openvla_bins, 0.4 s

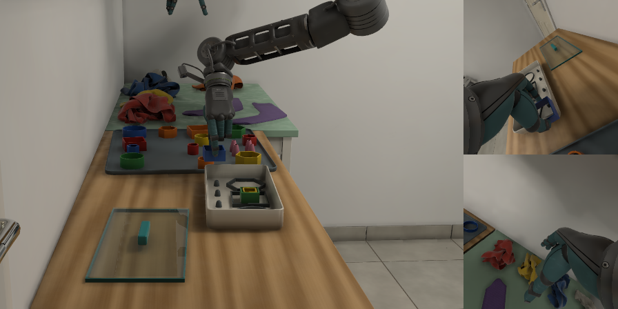R -149 -484 2046, -3 96 26, -99 0 -11, 96, tips 15 -12 123, 21 106 124, 4 106 125, -13 107 122. L -41 -16 1384, -2 96 27, -14 -27 95, 28, tips 15 -16 124, 15 -73 125, 6 -45 63, -10 -42 56. Base. Camera 447, 2 -96 -27

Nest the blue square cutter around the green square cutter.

128 128 128 128 128 128 255 128 128 128 128 128 128 128 128 128 128 128 128 164 146 68 128 136 129 33 128 128 128 128 128 128 128 128 128 128 128 128 128 128 128
